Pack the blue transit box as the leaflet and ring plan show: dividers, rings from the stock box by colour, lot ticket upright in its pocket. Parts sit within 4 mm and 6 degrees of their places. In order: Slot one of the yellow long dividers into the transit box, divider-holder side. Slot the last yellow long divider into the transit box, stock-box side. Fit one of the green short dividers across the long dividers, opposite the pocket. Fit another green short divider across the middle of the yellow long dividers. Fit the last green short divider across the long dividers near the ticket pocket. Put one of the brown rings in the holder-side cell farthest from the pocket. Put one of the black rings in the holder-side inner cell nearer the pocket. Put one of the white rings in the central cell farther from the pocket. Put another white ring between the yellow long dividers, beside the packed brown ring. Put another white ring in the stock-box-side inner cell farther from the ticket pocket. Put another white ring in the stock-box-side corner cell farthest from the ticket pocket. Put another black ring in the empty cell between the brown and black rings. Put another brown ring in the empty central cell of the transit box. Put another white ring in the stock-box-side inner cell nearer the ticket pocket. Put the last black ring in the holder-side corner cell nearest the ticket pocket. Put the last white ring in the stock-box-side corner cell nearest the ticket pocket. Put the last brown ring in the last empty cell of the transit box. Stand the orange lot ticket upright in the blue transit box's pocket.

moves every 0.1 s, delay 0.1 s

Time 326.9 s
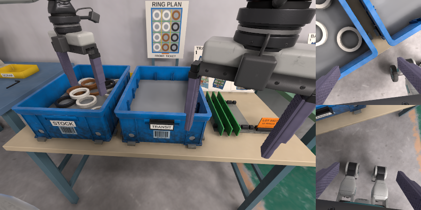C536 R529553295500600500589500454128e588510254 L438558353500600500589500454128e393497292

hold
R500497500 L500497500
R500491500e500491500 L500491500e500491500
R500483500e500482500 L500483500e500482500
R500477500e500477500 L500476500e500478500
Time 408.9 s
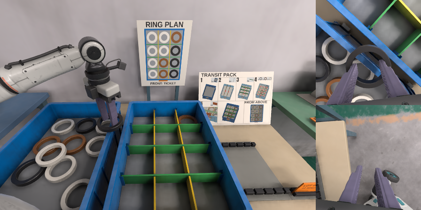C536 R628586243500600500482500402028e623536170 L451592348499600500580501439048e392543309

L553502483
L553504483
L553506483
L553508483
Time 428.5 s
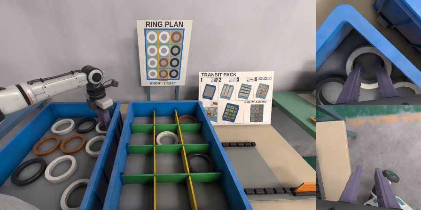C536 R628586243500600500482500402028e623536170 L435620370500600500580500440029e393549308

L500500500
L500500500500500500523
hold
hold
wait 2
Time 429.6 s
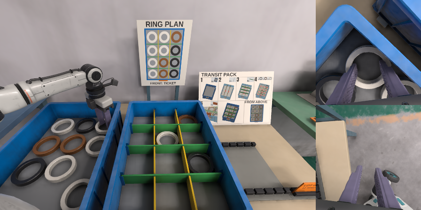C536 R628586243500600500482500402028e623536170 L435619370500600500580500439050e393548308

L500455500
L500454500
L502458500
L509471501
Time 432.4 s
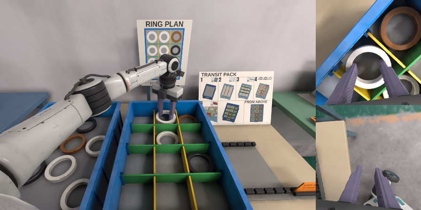C536 R628586243500600500482500402028e623536170 L506612379500600500580500440050e454548325

L499517500
L500508500
hold
L501500500
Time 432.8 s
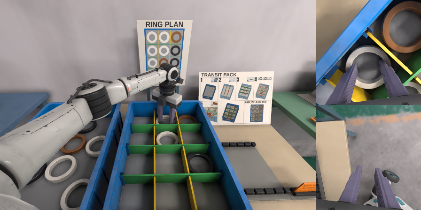C536 R628586243500600500482500402028e623536170 L506621378500600500580500440050e454552325

hold
L500500500500501500490
L500500500500501500490
L500500500500500500490
hold
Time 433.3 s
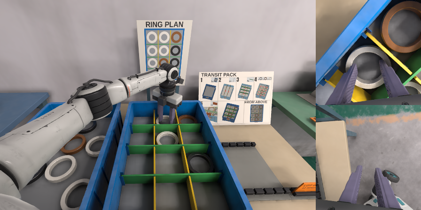C536 R628586243500600500482500402028e623536170 L506621378500600500579500439049e454552325

L500500500500500500488
hold
hold
hold
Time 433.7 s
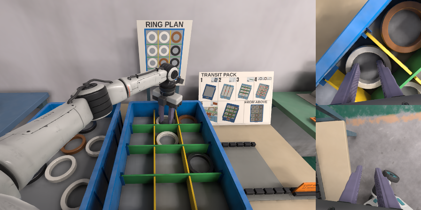C536 R628586243500600500482500402028e623536170 L506621378500600500579500439029e454552325

L500498500
L500489500
L499478500
L496469498
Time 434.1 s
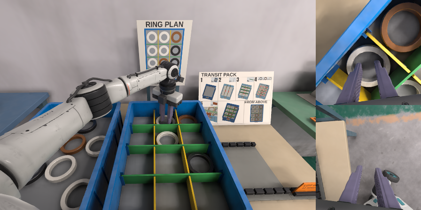C536 R628586243500600500482500402028e623536170 L506617378500600500579500439028e454551325

L492464496
L481466491
L471470486
L462474482
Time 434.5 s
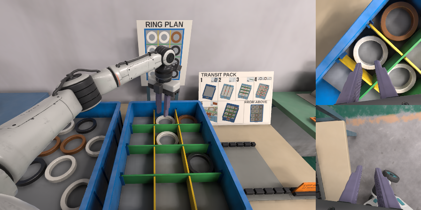C536 R628586243500600500482500402028e623536170 L500603375500600501579501439028e447546326

L459478480e450495496
L457483478e451496493
L455488477499500500500e450497489
L454494477
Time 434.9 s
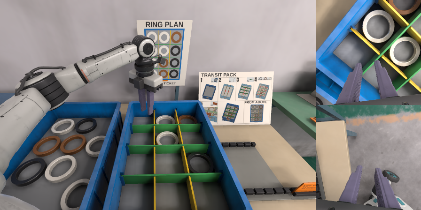C536 R628586243500600500482500402028e623536170 L482594367500600501579501439028e425544325

L454498477
L454500477
L453501477
L453501477
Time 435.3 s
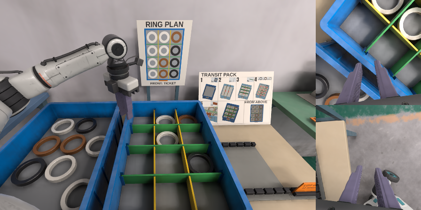C536 R628586243500600500482500402028e623536170 L462592356500600501579501439028e404544317

L454501477
L455501478
L458503479
L468512484
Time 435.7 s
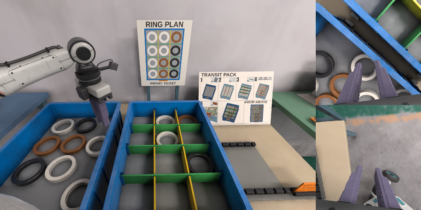C536 R628586243500600500482500402028e623536170 L442592347500600501579501439028e386542303

L479523490
L489535495499500500500
L496541498
L500536500
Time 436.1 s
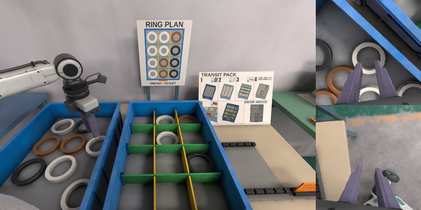C536 R628586243500600500482500402028e623536170 L435602343500600500579500439028e378541293

L501525501
L500513500
hold
hold
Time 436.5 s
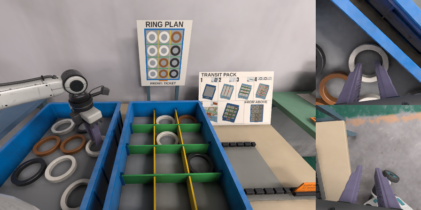C536 R628586243500600500482500402028e623536170 L435614343500600500579500439028e378542293

hold
L501507500
L501514500
L500516500500499500500
L500514500
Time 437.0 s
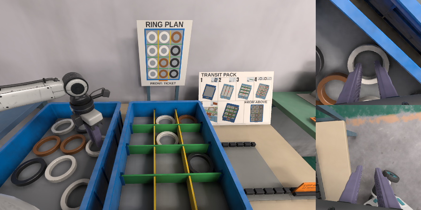C536 R628586243500600500482500402028e623536170 L435617343500600500579500439028e378542294

L500508500
hold
hold
L500500499500500500523
hold
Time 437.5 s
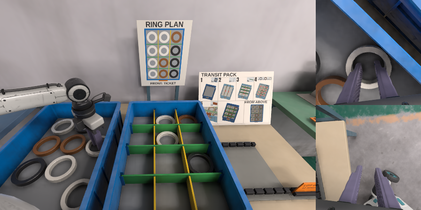C536 R628586243500600500482500402028e623536170 L435620343500600500580500440028e378543294

L500500500
hold
hold
hold
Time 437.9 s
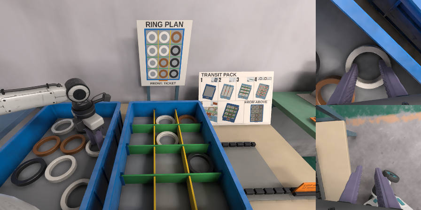C536 R628586243500600500482500402028e623536170 L435620342500600500580500440048e378543294

L500498500
L500488500
L500476500
L500463500
L500454500
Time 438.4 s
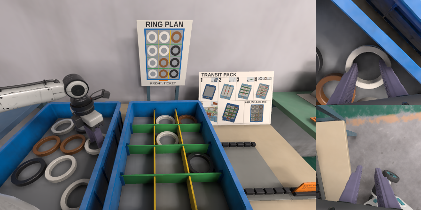C536 R628586243500600500482500402028e623536170 L435615342500600500580500440048e378542293

L501454500
L504462500
L514476502
L525489504e516503521
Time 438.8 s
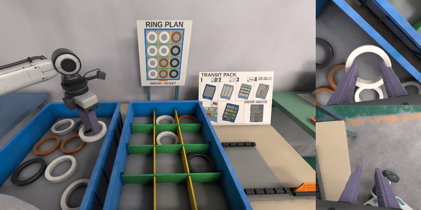C536 R628586243500600500482500402028e623536170 L435597342500600501580500440048e379540294

L538497506e524504528
L547500507
L551501507
L552501507
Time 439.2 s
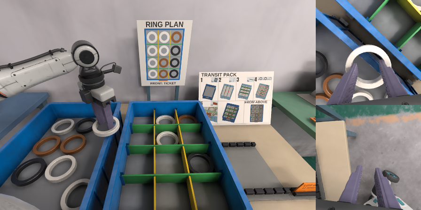C536 R628586243500600500482500402028e623536170 L448594344500600500580500440048e389543306

L551502507
L547502506
L537502505
L526501503
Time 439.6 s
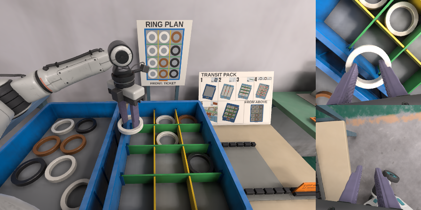C536 R628586243500600500482500402028e623536170 L470595348500600500580500440048e407546318

L513500502
L504500501
L500500500
hold
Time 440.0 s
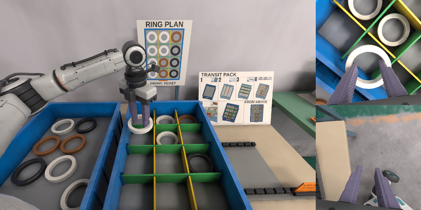C536 R628586243500600500482500402028e623536170 L480595349500600500580500440048e413546321

hold
hold
L500509500
L500520500
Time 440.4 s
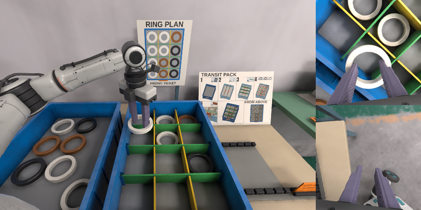C536 R628586243500600500482500402028e623536170 L480595349500600500580500440048e413546321

L499530499e495507497
L499535499
L499536500
L500535500
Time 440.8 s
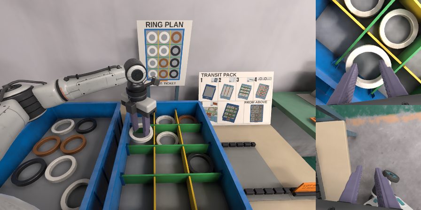C536 R628586243500600500482500402028e623536170 L479610349500600500580500440048e411550319

L500528500
L500520500501501500500
L500510500
hold
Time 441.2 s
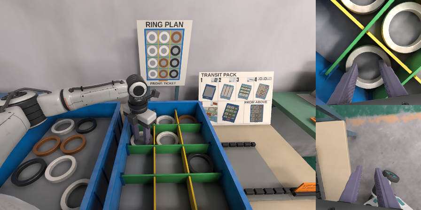C536 R628586243500600500482500402028e623536170 L479620349500600500579500439048e411555318

hold
L500500500500500500490
L500500500500500500490
L500500500500500500490
hold
L500500500500500500490
L500500500500500500491
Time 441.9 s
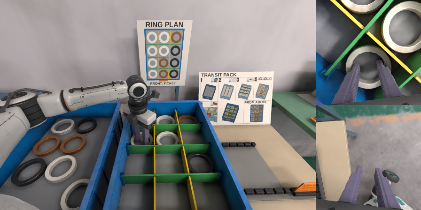C536 R628586243500600500482500402028e623536170 L479621349500600500579500439038e411555318

hold
hold
hold
hold
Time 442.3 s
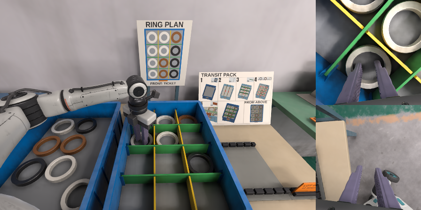C536 R628586243500600500482500402028e623536170 L479621349500600500579500439029e411555318

L500494500
L500483500
L500469500
L499457500
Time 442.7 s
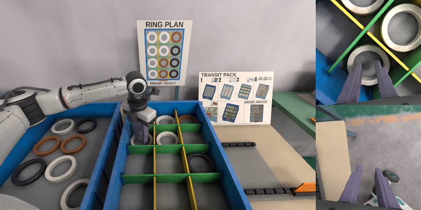C536 R628586243500600500482500402028e623536170 L479616349500600501579500439029e411554318

L493453501
L482457503
L469467507e479483492
L458480510
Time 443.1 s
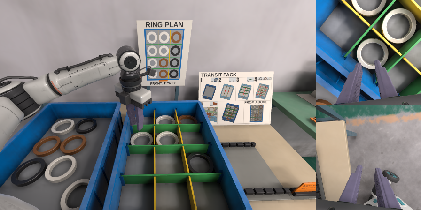C536 R628586243500600500482500402028e623536170 L474596350500600501579500439029e409547319

L451490511
L449496512
L449500512
L449502512
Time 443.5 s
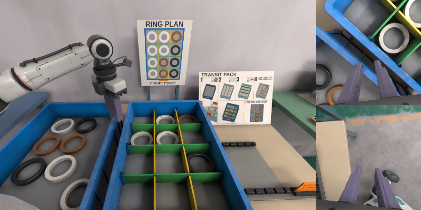C536 R628586243500600500482500402028e623536170 L453592355501600500579500439029e396543312

L449505512
L450507512
L450510512
L450513511
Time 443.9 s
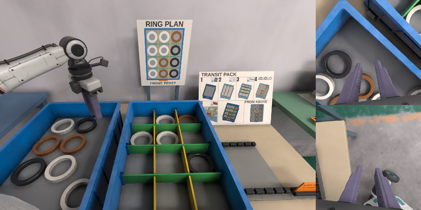C536 R628586243500600500482500402028e623536170 L430594360501600500579500439029e386542303

L451516511
L452518511
L453520511
L453520511
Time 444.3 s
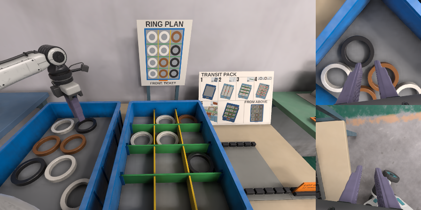C536 R628586243500600500482500402028e623536170 L409602364501600500579500439029e380541296

L454520511
L455520511
L461517509
L472512507
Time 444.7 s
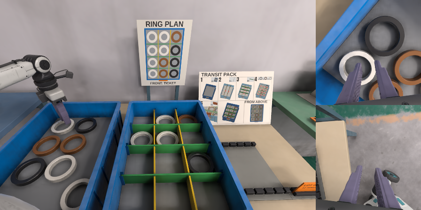C536 R628586243500600500482500402028e623536170 L391609368501600500579500439029e379542294

L484507504
L493503502
hold
hold
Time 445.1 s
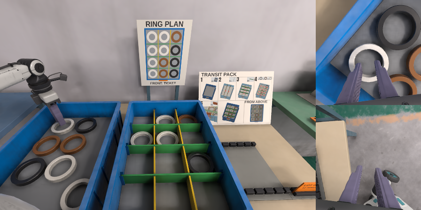C536 R628586243500600500482500402028e623536170 L382613370500600501579500439029e379542295

hold
L501507500
L501515500499499500500
L501517500
L500514500
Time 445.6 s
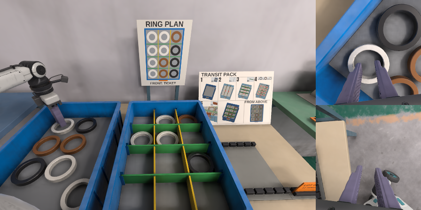C536 R628586243500600500482500402028e623536170 L383616370500600500579500439029e380543296

L500508500
hold
hold
hold
